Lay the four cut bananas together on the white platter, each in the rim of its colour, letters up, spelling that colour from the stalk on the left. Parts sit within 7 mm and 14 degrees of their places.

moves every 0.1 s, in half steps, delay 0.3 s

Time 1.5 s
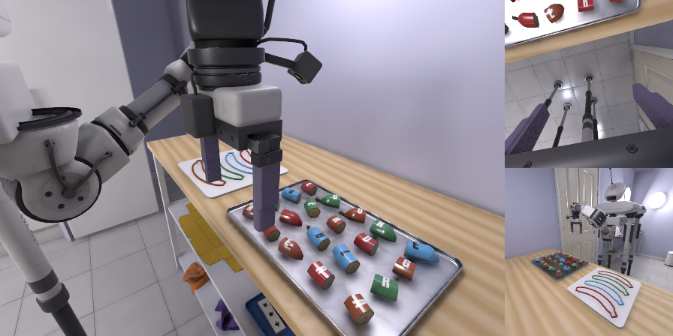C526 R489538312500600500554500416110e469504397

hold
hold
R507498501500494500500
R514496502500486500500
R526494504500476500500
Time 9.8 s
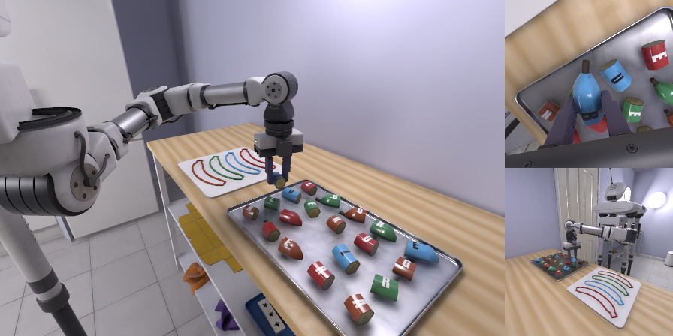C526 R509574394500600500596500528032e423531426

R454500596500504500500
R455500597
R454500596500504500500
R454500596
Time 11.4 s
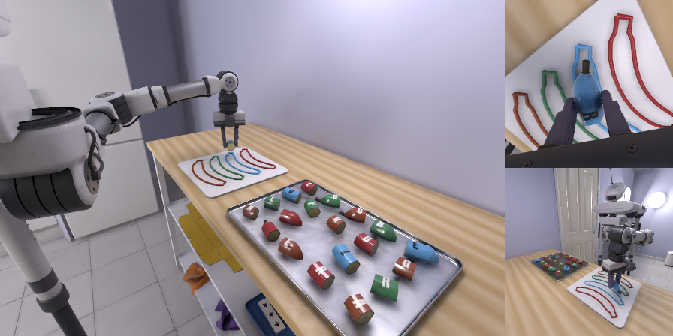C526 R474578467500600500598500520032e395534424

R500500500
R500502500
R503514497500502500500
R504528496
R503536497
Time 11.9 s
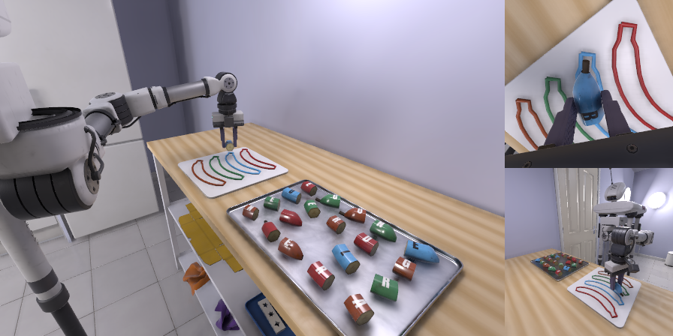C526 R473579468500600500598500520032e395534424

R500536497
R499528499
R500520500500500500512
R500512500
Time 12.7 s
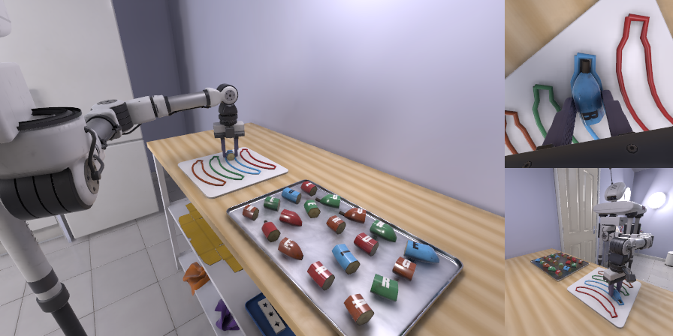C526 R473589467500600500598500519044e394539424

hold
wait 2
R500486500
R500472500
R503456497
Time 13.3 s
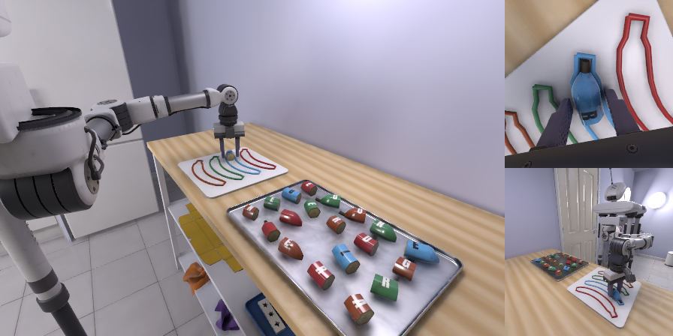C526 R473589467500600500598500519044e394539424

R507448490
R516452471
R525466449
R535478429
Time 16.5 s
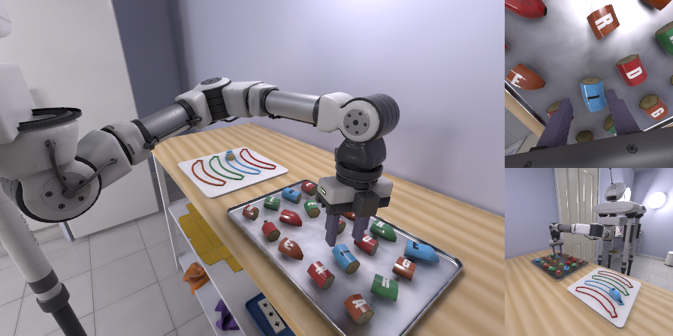C526 R538580337500600500598500520044e474524402

hold
R503518500
R504538501
R503546500
R501540499500500500487
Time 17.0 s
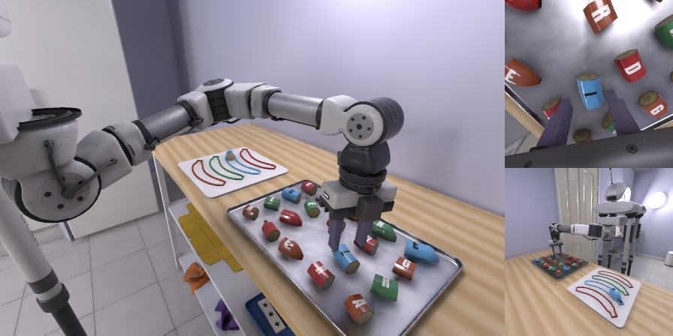C526 R539580337500600500598500520044e475525401

R500526500
R500512500
hold
hold
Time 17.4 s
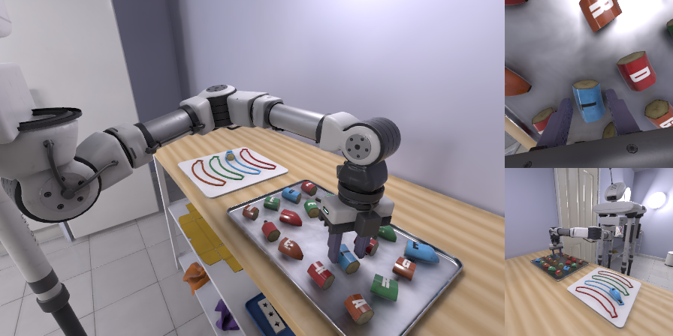C526 R539589337500600500598500520044e476529402

hold
hold
hold
hold
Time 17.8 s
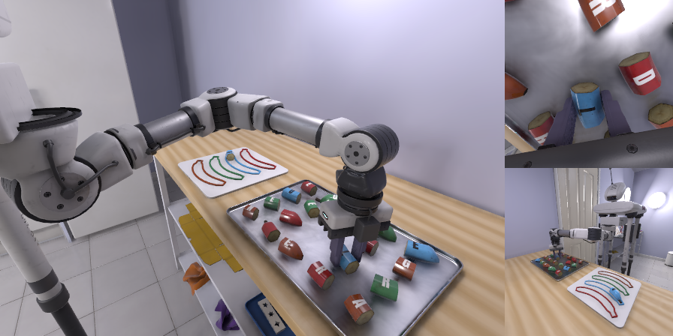C526 R539590337500600500598500520032e476529402

R500486500
R499470501
R499456504
R496448510
R484454529500498500500
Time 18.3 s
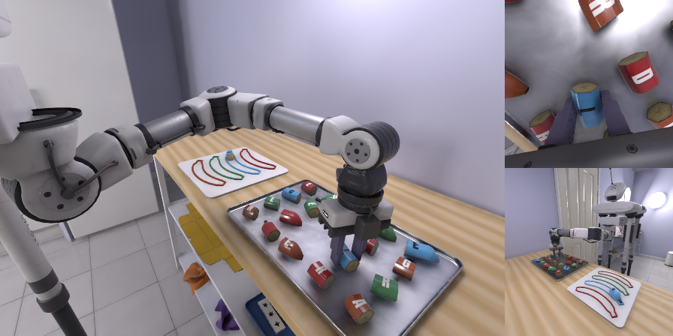C526 R539587337500600500598500520032e475527402

R473464551
R464472573500496500500
R454476586500494500500
R449486594501494501500e418502552
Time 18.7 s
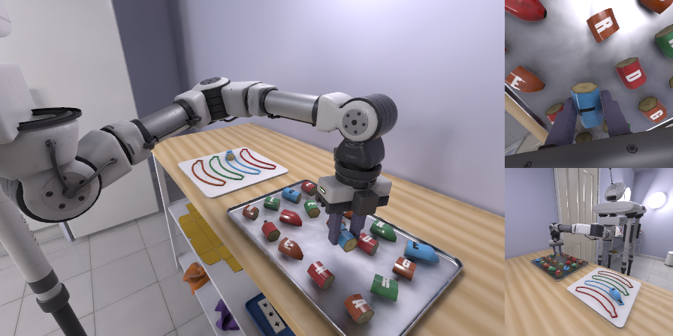C526 R536578343500600500598500521032e470523405

R449496597501494501500e416510548
R449500597500494500500
R449500597500494500500
R449500597500494500500
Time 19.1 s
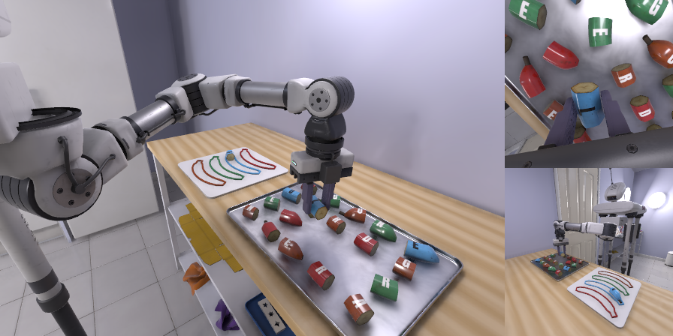C526 R526575362500600500597500525032e453523416

R449500597501494501500
R449500597501492501500
R449500597500492500500
R449500597500494500500
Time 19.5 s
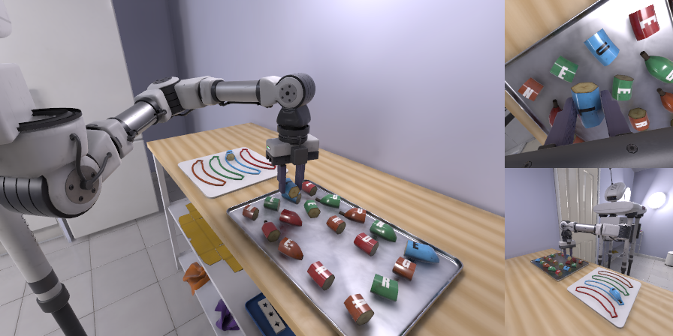C526 R515575383501600500596499529032e433525423

R449500597500494503500
R449500597500494503500
R449500597500494500500
R448500599500494500500
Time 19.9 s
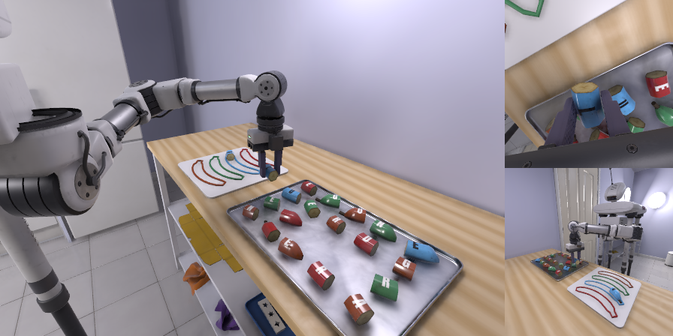C526 R504574404500600500594500534032e417527425

R449500597501494501500
R449500597501494501500
R448500596500494500500
R451504593500494500500
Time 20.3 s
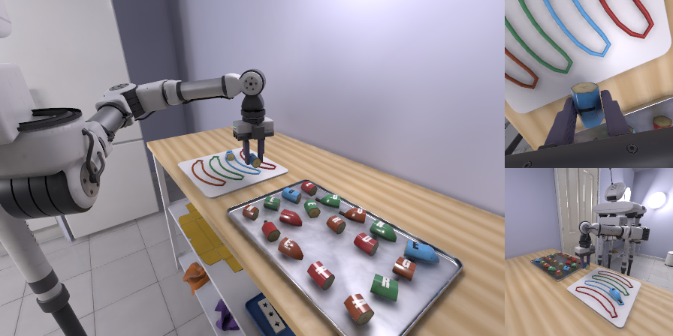C526 R493575425500600500592500538032e404529425

R455510589501494499500
R461514575503494500500
R468516562501496501500
R475516545
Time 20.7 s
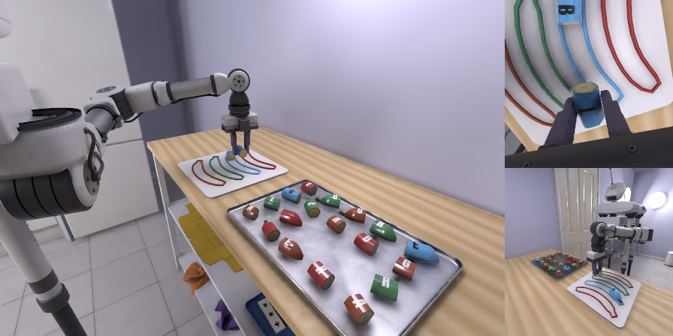C526 R483576445500600499591500542032e396531424

R484514529500498500500
R494506513
R499502504
hold
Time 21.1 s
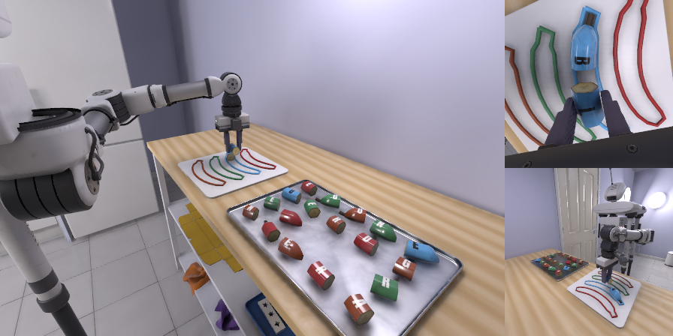C526 R477579456500600500590500544032e394532423

hold
R500512500
R500526500
R500536500
R499536501500502500500
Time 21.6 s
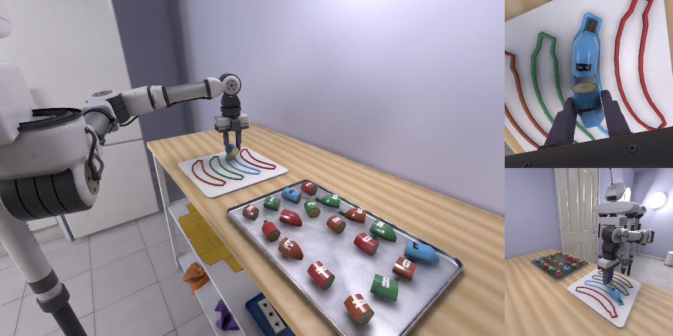C526 R477580456500600500590500545032e393533423

R497530503
R497520503500502500512
R500510503500500500500
R501504501500498500500
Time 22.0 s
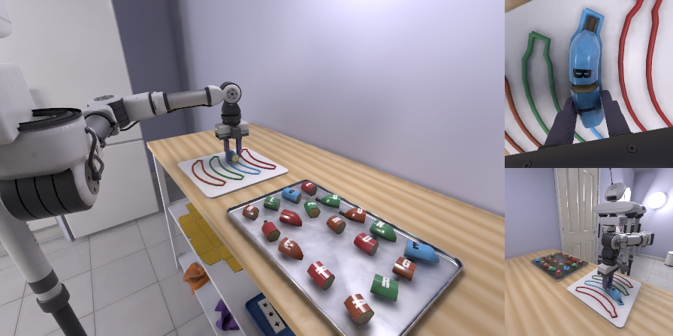C526 R477587457500600500590500544032e393536424

R500502500
hold
hold
hold
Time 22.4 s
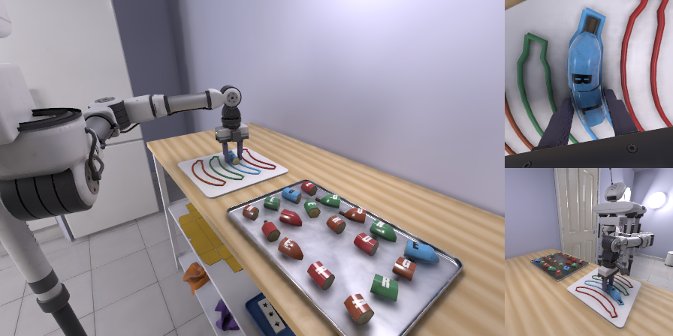C526 R477589457500600500590500544044e393537424

hold
hold
hold
hold
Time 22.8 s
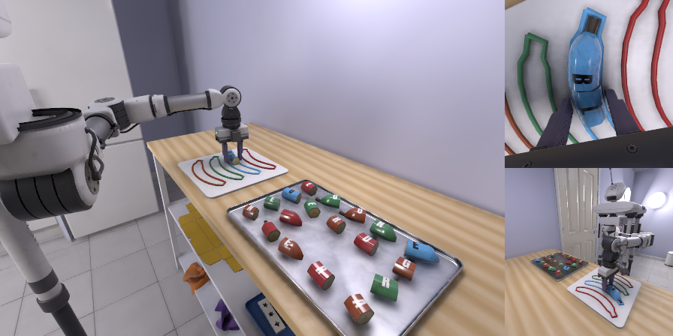C526 R477589457500600500590500544044e393537424

hold
hold
hold
hold
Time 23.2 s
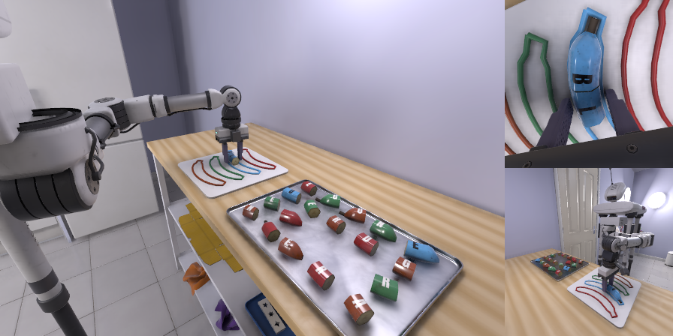C526 R477589457500600500590500544044e393537424

R500486500
R501472499
R503456497500498500500e501484499
R505448491e506484500
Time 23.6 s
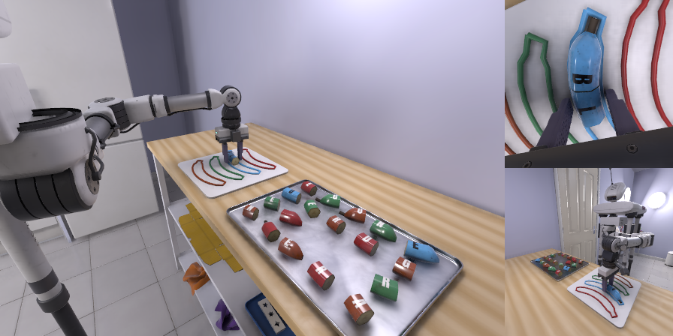C526 R477588457500600500590500544044e393537424

R519454474500496500500e513480501
R535466453500492500500
R551478432500490500500
R557488419500488500500
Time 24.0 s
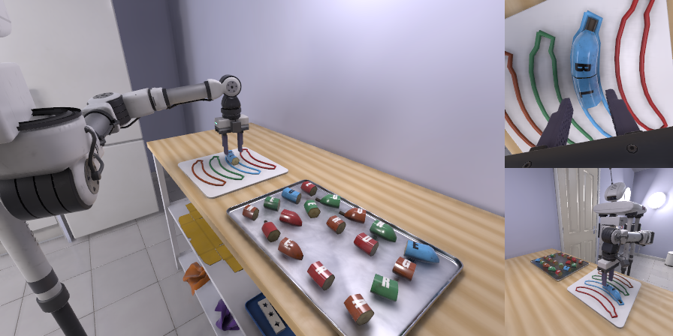C526 R480577453500600500588500547044e394533424

R564496412500486500500
R565498411500486500500
R565500408500486500500
R565500408500486500500
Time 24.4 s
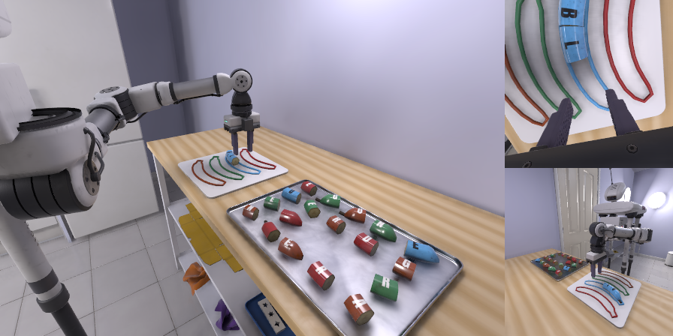C526 R490575438500600500584500554044e402530425

R565500411499486499500
R565502411499486499500
R562506414500486500500
R558510418500486500500
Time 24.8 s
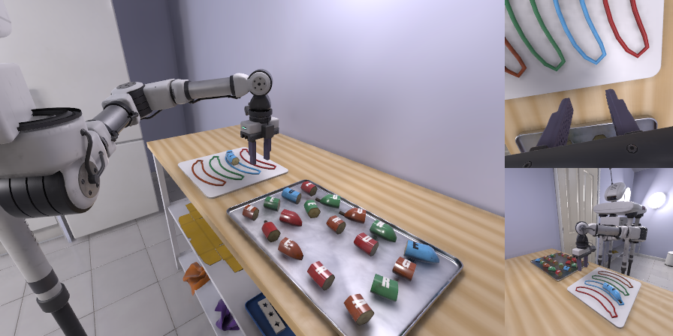C526 R504575419500600500578500562044e415527425

R552516428499488499500
R543520441499492499500
R531520457500494500500
R520514472
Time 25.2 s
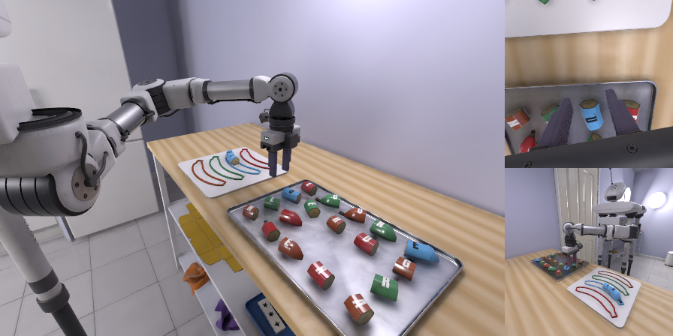C526 R517577401500600500572500570044e429526424

R509508487
hold
hold
hold
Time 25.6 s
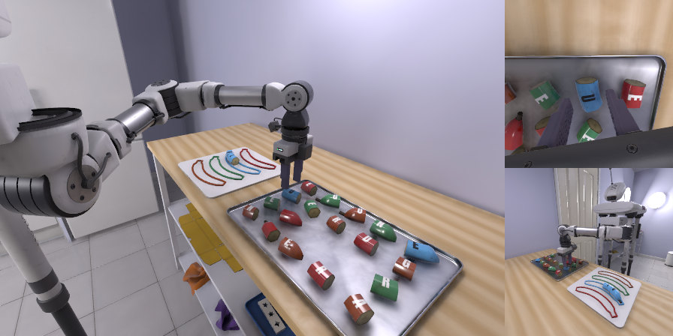C526 R521580394500600500570500572044e436526423

R503518497
R504538496
R504546496500502500500
R501540499501502499488
R500526500
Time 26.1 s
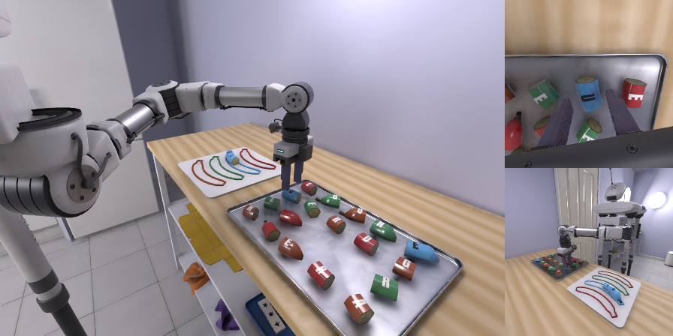C526 R522583394500600500570500572044e436528423

R500512500
hold
R500500500
hold
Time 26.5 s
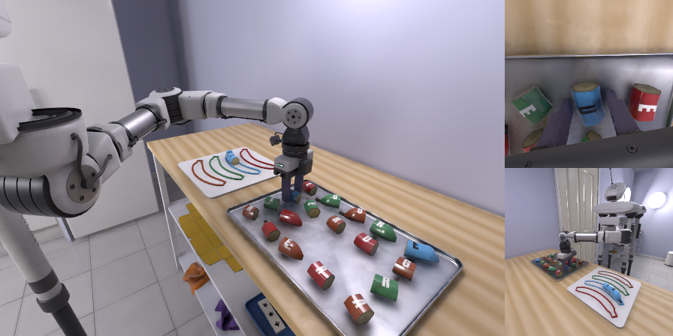C526 R522590394500600501570499571044e436531423

hold
hold
hold
hold
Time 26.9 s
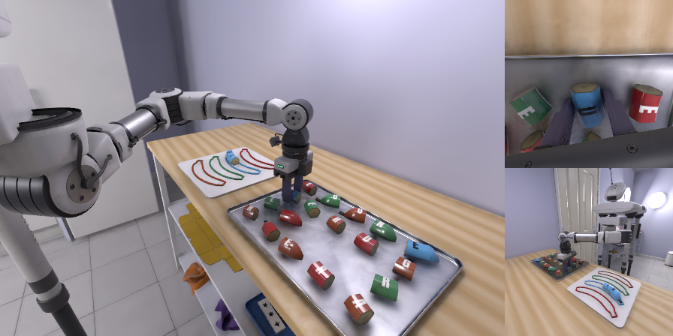C526 R522590394500600501570499571033e436531423

R500486500
R500470500
R497456503
R495450509
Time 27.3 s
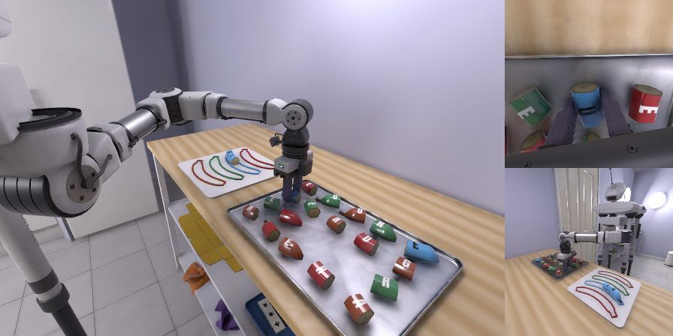C526 R522590394500600501570499571032e436531423

R484454523
R471464541499502501500
R457472559
R451476569500502500500e437504510
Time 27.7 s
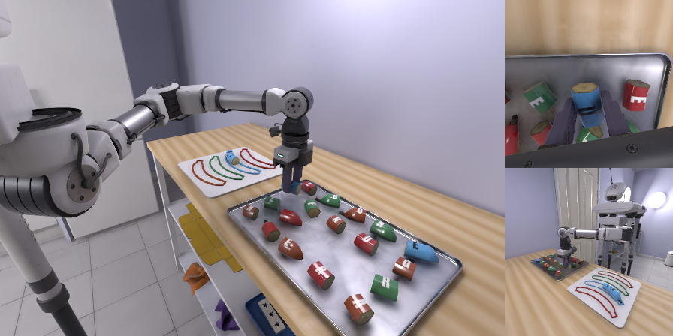C526 R521581395500600501570499571032e434526423

R445486575500502500500e432508509
R444496576500502500500
R444500576500502500500
R444500576500502500500
